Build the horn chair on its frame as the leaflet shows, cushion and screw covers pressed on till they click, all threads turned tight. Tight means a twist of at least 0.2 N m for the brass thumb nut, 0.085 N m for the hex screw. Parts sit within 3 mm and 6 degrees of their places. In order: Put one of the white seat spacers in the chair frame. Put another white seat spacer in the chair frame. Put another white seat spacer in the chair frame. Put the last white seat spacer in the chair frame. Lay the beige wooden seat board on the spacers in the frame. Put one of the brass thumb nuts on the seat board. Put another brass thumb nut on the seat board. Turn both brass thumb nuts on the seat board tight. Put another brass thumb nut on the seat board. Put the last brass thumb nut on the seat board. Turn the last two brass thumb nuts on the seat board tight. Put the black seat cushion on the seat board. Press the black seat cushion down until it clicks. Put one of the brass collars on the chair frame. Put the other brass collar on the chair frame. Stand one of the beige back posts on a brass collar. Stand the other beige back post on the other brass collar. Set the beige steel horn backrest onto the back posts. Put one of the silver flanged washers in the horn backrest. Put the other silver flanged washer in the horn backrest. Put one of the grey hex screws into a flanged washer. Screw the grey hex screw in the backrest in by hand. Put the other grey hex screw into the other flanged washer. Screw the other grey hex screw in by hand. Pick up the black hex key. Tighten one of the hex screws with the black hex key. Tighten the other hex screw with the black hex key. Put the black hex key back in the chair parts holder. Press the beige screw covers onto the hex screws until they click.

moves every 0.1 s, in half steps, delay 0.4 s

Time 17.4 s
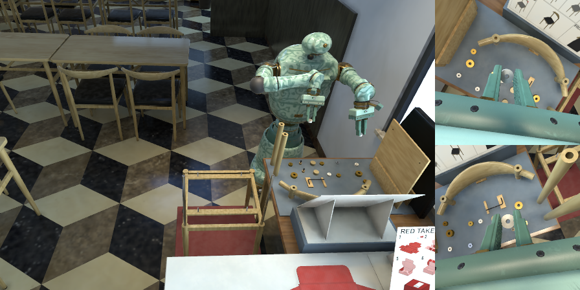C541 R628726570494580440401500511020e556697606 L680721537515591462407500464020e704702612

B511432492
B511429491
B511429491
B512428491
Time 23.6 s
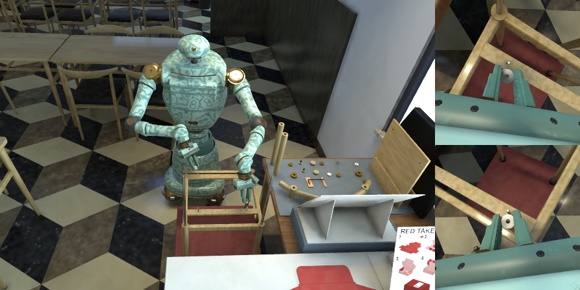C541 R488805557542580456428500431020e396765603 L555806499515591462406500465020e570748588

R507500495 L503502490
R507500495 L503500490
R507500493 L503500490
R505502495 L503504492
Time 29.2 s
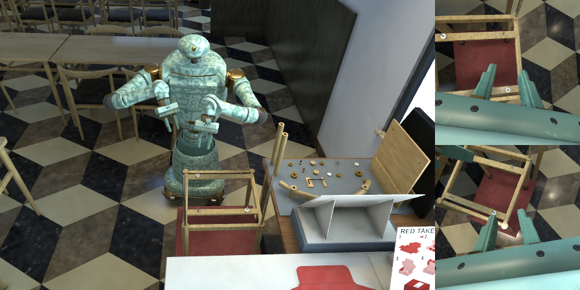C541 R456736559533580450417500444034e371720597 L493744537488587453403500526036e563721577

R471464504 L461464529
R488484502 L484484514
hold
hold
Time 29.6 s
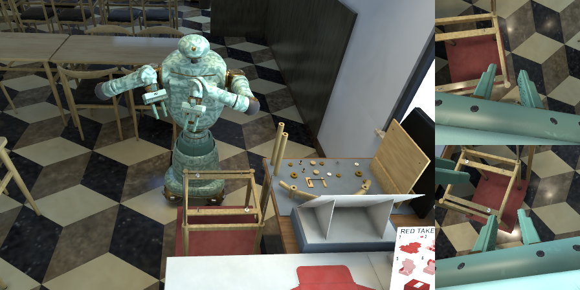C541 R442720561533580450416500445034e362710604 L476728549484587453405500533036e551705574

hold
R500498502 B501503502
B502509506
B504516510
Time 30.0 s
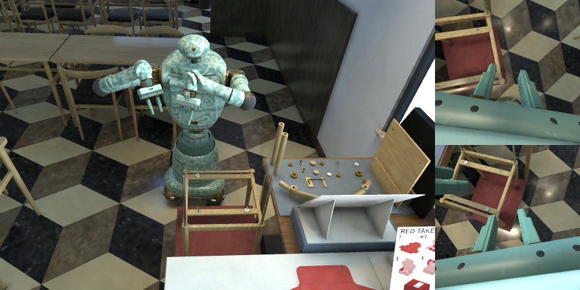C541 R439717562532581450416500446034e361709605 L473725551484587454406500533036e549702574

B506523515
B508530519
L502498500 B509536523
B510542527
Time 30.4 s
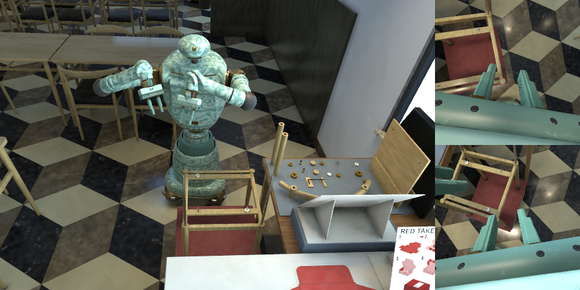C541 R443717560533580450417500445034e366709602 L476725551485587453405500532036e555702574

B511548530
B512553534
B513558537
B514562539
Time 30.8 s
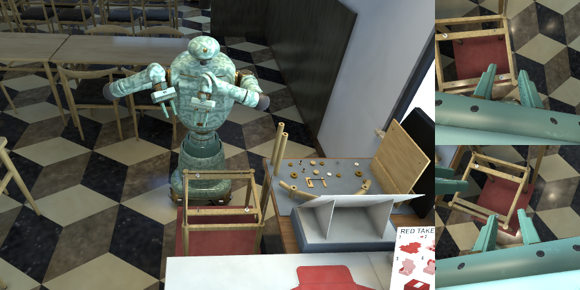C541 R464717554536580453420500440034e387709590 L498725546487587453404500526036e577702575

B515565541
B515567542
B516569543
B516570544
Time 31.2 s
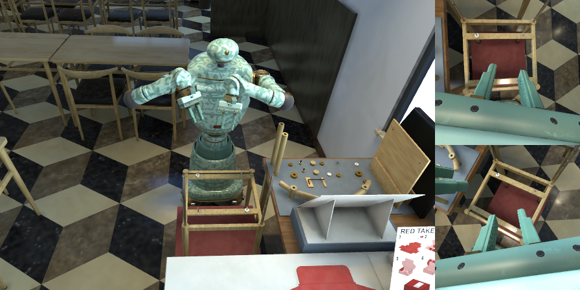C541 R501717547541580457427500432034e422709574 L536725543492587452401500516036e612702580

B516571545
B516571545
B515568543
B515567542
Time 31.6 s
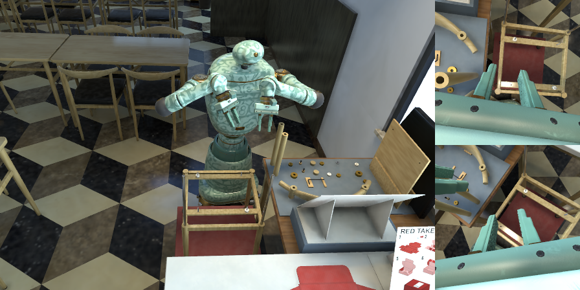C541 R547717543546581462436500423034e465709559 L582725543499587451400500503036e653702590

B514564541
B514561539
B513557536
B512552533
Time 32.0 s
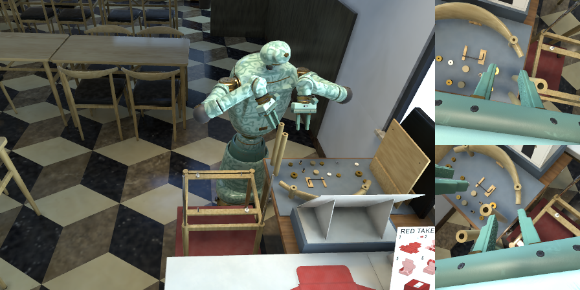C541 R595717546550581469447500415034e511709551 L629725550505587451401500490036e693702606

B511547530
B510541526
B508535522
B507528518
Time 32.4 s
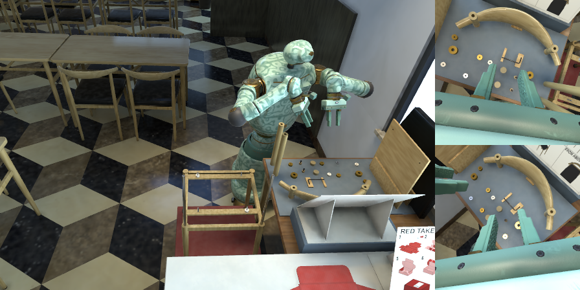C541 R635717553553581475457500410034e549709548 L669725562510587452402500479036e724702624

B506522514
B504515509
B502507504
R496498499500500498500
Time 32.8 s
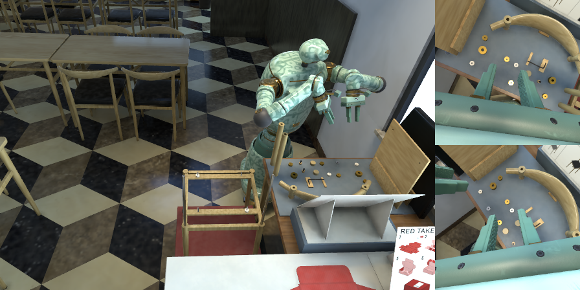C541 R661717560555581479464500407034e574709549 L694725571514587453404500471036e743702636

hold
hold
hold
hold
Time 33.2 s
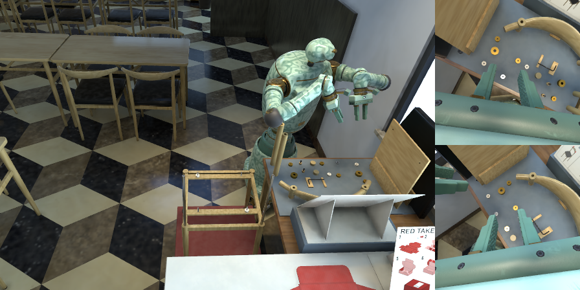C541 R669717563556581480466500406034e580709550 L702725575515587453405500469036e748702640

hold
R505516493500516500500 L506512501
R512534486500534502500 L512528500
R517544480502550502500 L520542499500502500500
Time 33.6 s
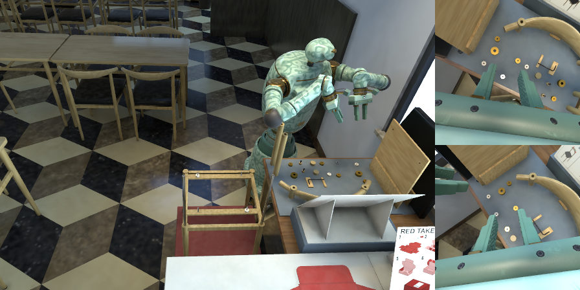C541 R669717563556580480466500406034e580709550 L701725575515587453405500469036e748702640

R515548478502560502500 L524550500
R511550481502564502500 L526556502500502500500
R507548483502564502500 L528562502500502500500
R504546486502564500500 L528564500498504500500
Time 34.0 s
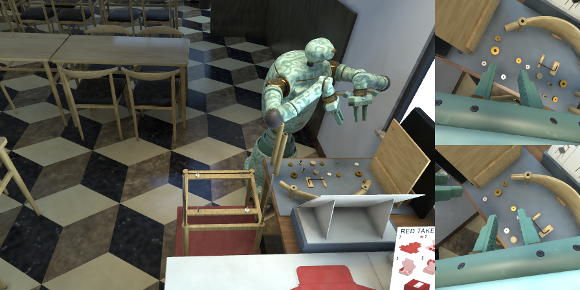C541 R670722560551581471451500413034e583708549 L703729574515587453405500469036e749708641

R504548488504564501500 L526564500498504500500e509572522
R503548490504564501500 L524564500500504500500
R501548490504564501500 L524564500500506500500
R499550492504564501500 L524564500498506500500
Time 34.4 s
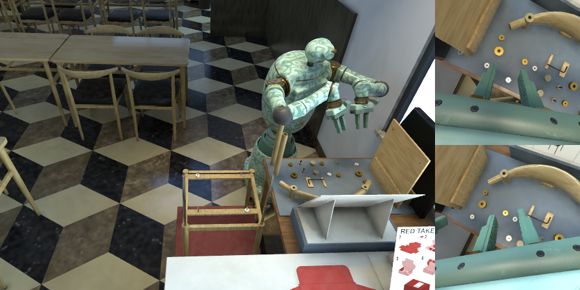C541 R672733556531582452416500445034e594701549 L709742574514587453404500471036e753721645

R499552496504564501500 L524564500498506500500
R501556496504564501500 L522564499500506500500
R500560498504564499500 L520566501500506500500
R500566500504564499500 L518566501498508500500
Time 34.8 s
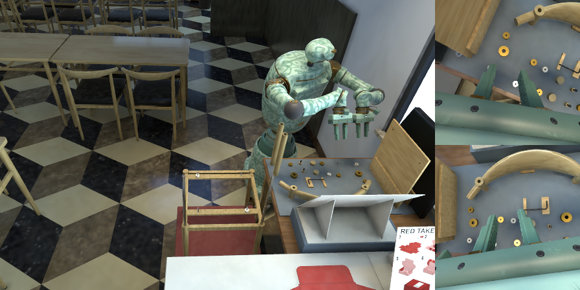C541 R673744553506583445400501491034e607695552 L714756574512587452403500475036e754735650

R500572500504564499500 L518566501498508500500
R502582500503564496500e545542509 L516566500500506500500
R500594502503562496500 L512566500500506500500
R500606502503550496500 L508562499498506498500
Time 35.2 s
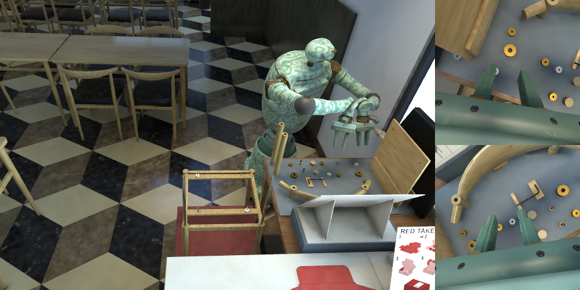C541 R673757552480585451408500539034e619694555 L719771574510587452402500480036e754745657

R502606502502536498500 L506554501e489532519
R500590502500520498500 L504540501500502500500e490526515
R500566500 L502528502
R500534500 L500512502
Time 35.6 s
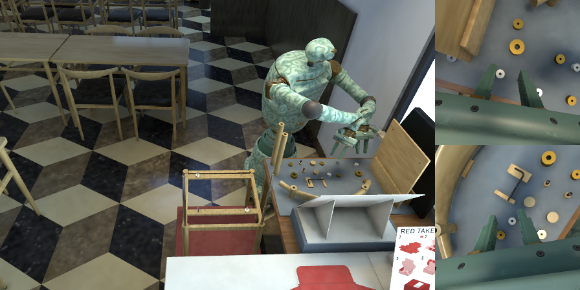C541 R673776552461586467436500577034e629705557 L722786574507587451401500485036e753753663

L500504502
hold
hold
hold
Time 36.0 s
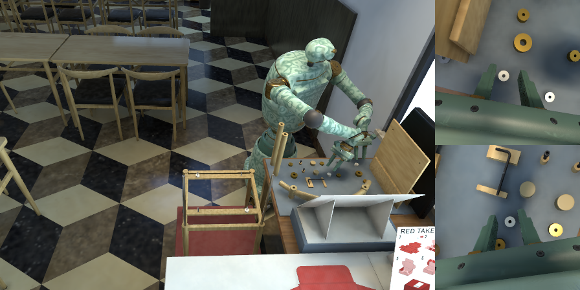C541 R673794552457586473447500585034e632716558 L723794574507587451401500487036e751757665

hold
R500498502
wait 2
R502522500 L500524500
R502544500 L502546498
R502546500 L502550498
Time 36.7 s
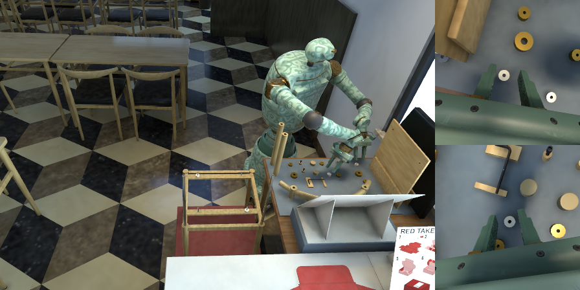C541 R673794552458587473446500584034e631716558 L723794574507587451401500486036e751757665

R502534500 L500538500
R500520500 L500520502
R498506500500500500467 L498506502500500500464
hold
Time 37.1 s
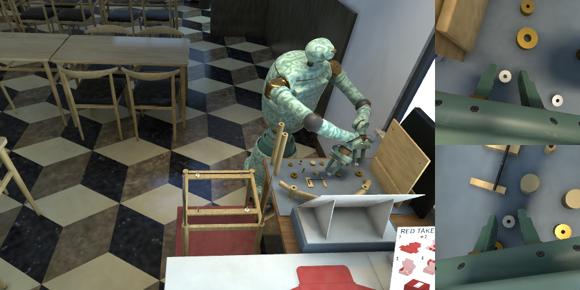C541 R674801552458586473446500584034e633721559 L723802573507587451401500487036e750759666

hold
hold
R500494502 L500492500
R500470502 L500464502
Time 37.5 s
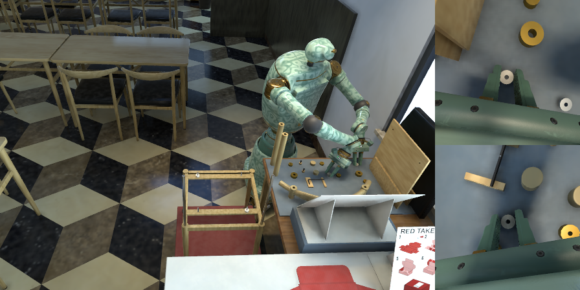C541 R674804552458586473446500584021e633723560 L723805573507587451401500486020e749761666

R500442500 L500432502
R496414497500496500500 L495404503
R493396495500494500500 L493384505500500500500
R488388488500488500500 L487376506500502500500
R485388482502482502500 L483374508500504500500
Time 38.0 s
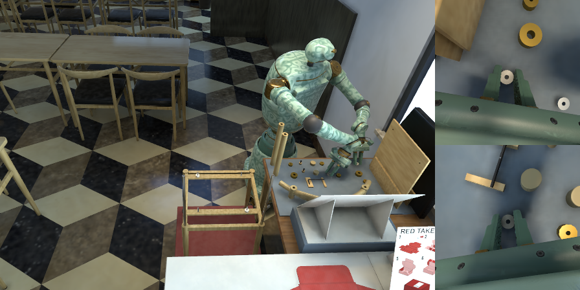C541 R674799552458587473446500584021e632718559 L723799573507587451401500486020e751758665

R478392474502476502500 L478376511502504500500
R473394468500472502500 L474376512502504500500
R467398463498472502500 L470378514
R464402458500472502500 L467378515502502500500e503410466
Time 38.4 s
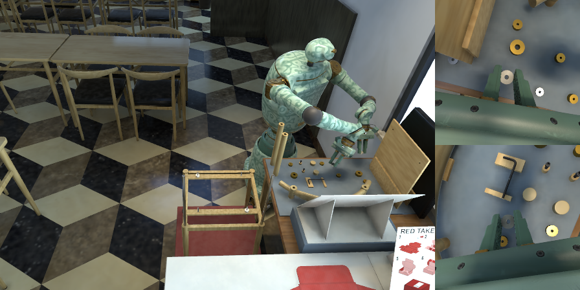C541 R672777550461587469440501580021e626702556 L721775574506586450401500487020e756745660

R458408453500472500500 L465380517502504500500
R456416453500474500500 L463384517
R462432460498482502500 L470404514
R472452472498490502500 L478430511
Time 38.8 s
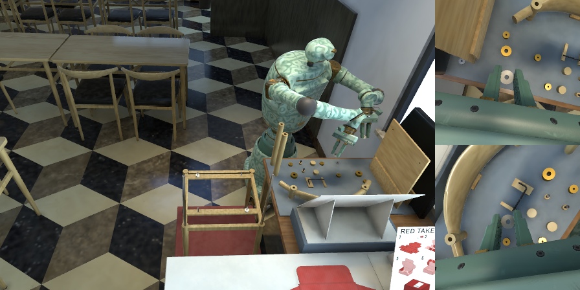C541 R666755543467587462425500566021e612690554 L716749577505586450401500490020e758727653

R486476484 L489464506
R495492495500498500500 L495488503
hold
hold
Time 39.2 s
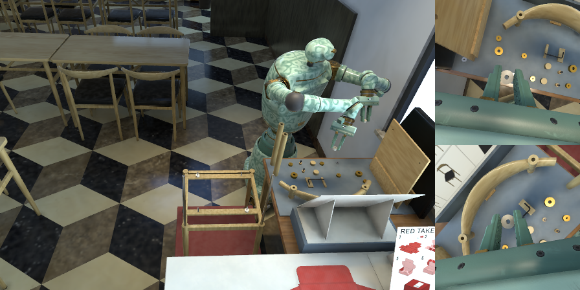C541 R658739533474587457415500552021e599686554 L709726580505587450400500491020e757708649

hold
L500498500 B499497499
B496492496
B492486492
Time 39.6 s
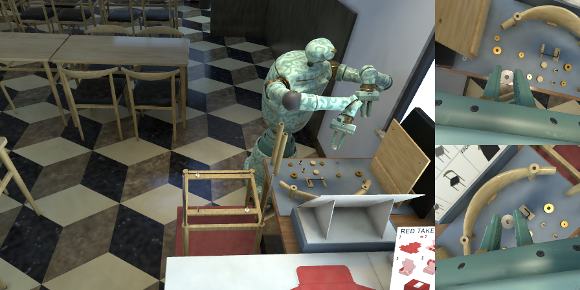C541 R657737532475587457414500551021e598686553 L708723580504587451400500491020e756707649

B489479488
B487474486
B484469484
B481465481
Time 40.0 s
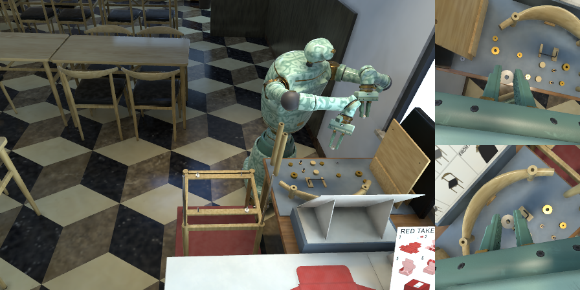C541 R652737531474587457415500552021e593686553 L704723579503587450400500492020e752707647

B479461478
B477457477
B476454476
B475453474
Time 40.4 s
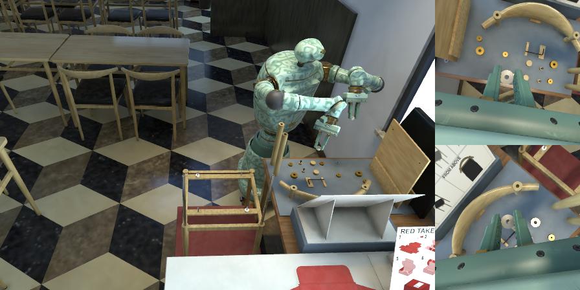C541 R629737529472587459417500556021e572686554 L684724574501587450400500497020e736707639

B475453474
B475453474
B474452474
B475454475
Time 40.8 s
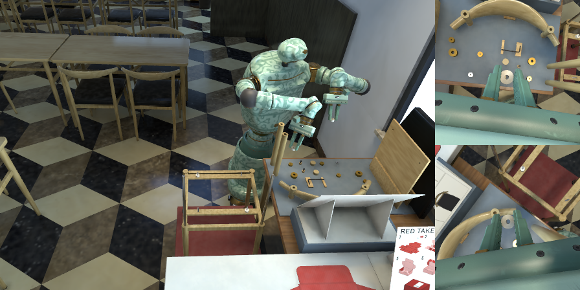C541 R596737527469587461422500562021e541686556 L654723568497587450400500505020e710707630

B477456476
B478459478
B480463480
B483467482
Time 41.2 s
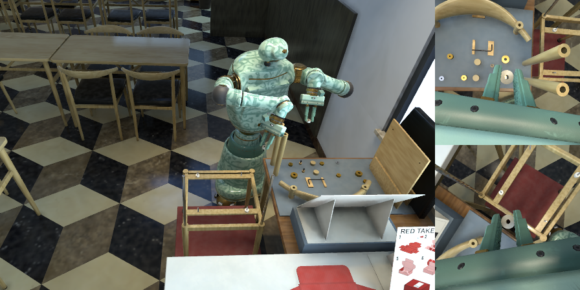C541 R561737528466587463427500568021e509686561 L622723564494587451401500512020e683707621

B486473485
B488478488
B491483491
B495489494
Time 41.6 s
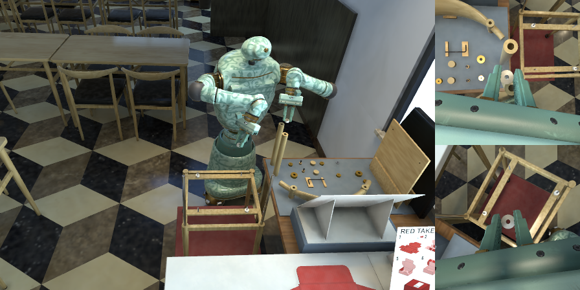C541 R533737531464587465431500572021e483686567 L596723563491587451402500519020e661707616

hold
hold
hold
hold
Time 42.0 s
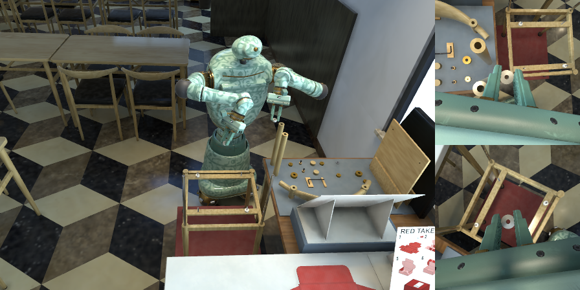C541 R520737533463587466433500574021e471686571 L584723563489587451402500521020e651707614

hold
hold
hold
R484516483500498500500 L482524501
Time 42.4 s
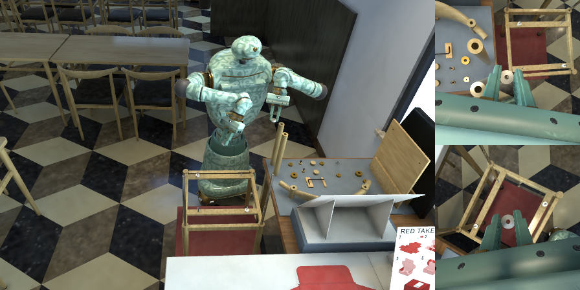C541 R520737533463587467433500574021e471686571 L584723563489587451402500521020e651707614

R469534461500494500500 L460550500500502500500
R454554443500490500500 L442574497
R447566433498486500500 L438590497500504500500
R447574433498480500500 L437600501
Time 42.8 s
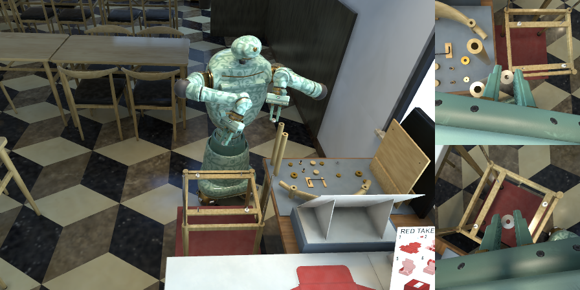C541 R520738531463587466433500574021e470687570 L583725563489587452402500521020e650708614

R449578436498476502500 L441602501498504500500e458584486
R453582438498472502500 L447604500498506500500
R456586441498468500500 L454608499
R462592446498466500500 L458610500500504502500
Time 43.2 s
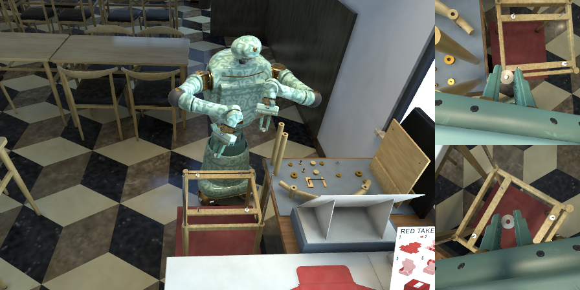C541 R509752518467587464426500567021e462703569 L570744563488587452403500524020e642720609

R467596453496464499500 L464612501498506502500
R474602460496464499500 L472614500
R478604468498466500500 L478614501e479576531
R485598480498476500500 L486608500500502500500e485566532
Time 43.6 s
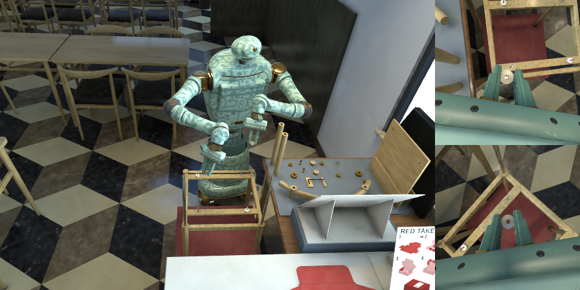C541 R500771505475587458413499549021e455717571 L560768563487587453404500527020e634738609

R492586489498484500500 L494596501
R499560496 L498568502
R502536500 L500542500
R502522502 L502526500
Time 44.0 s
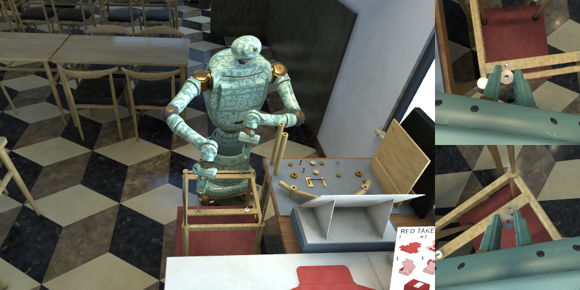C541 R495793498485587453404500529021e453728574 L554792563486587453404500529020e629754615

R500516500 L502518500
R500510500 L502510500
hold
hold
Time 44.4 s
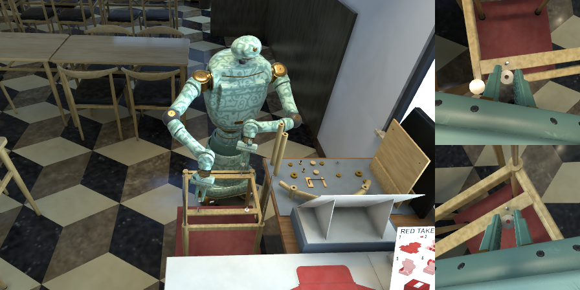C541 R495803497487587452403500526021e454733574 L554803563485587452404500529020e628759618

hold
R500498498 L498498498
R499498494 L497500493
R499500492 L495502491
R499500492 L497502491
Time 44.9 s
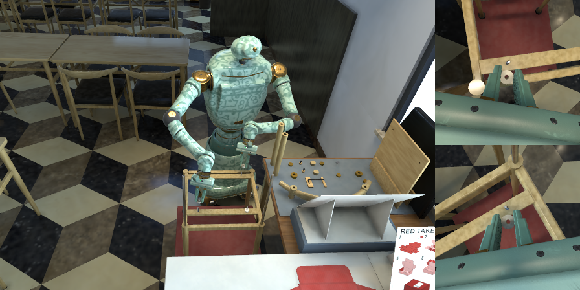C541 R494805497487587452403500526021e455733574 L554805563486587452404500529020e628760618

R497502491 L497502491
R498500490 L495500491
R498500490 L496502489
R498500490 L498502490
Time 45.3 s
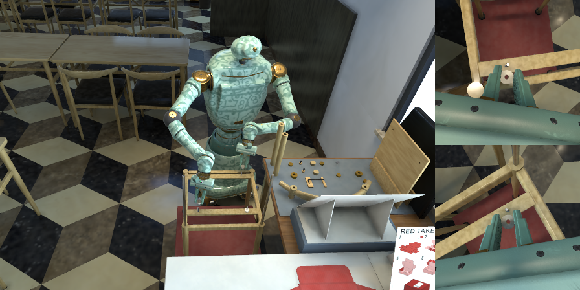C541 R494805495487587452403500526021e456734573 L553805561486587452404500529020e627759617

R499502492 L497502491
R499502492 L497500491
R497500491 L495500491
R497500491 L497502491
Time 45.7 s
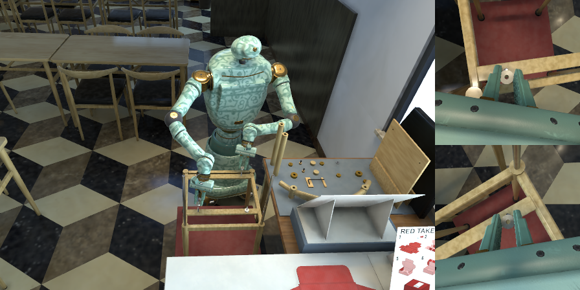C541 R494805493487587452403500526021e458734573 L553806559486587452404500529020e625759617

R499504496 L499506494
R500510500 L500508498
R500512500 L500510502
R500510500 L500512502
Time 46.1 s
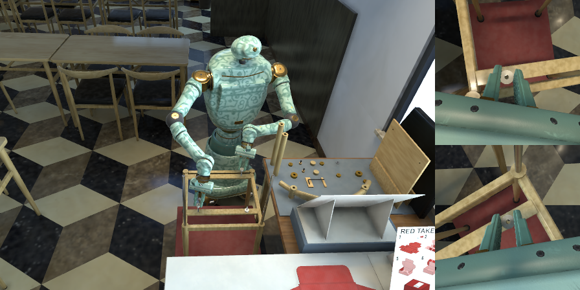C541 R493806491487587452403500526021e459735572 L552807557486587452404500529020e624759616

R500510502 L500512502
R500510502 L500510502
R500510502 L500510502
R500510502 L500510500
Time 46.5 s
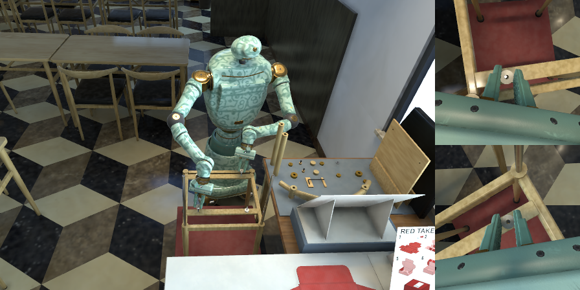C541 R493808491487587452403500526021e460736572 L552809556486587452404500529020e624759616

R500510500 L500510500
R500510500 L500510502
R500510502 L500510502
R500510502 L500510502
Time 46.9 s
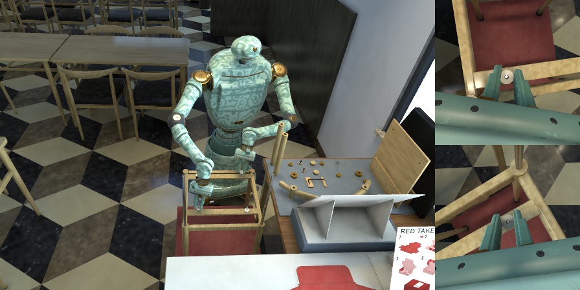C541 R493811491487587452403500526021e461737572 L552811556486587452404500529020e623760617

R500510502 L500510500
R502510500 L500510500
R500508500 L500510500
R500508502 L500510502
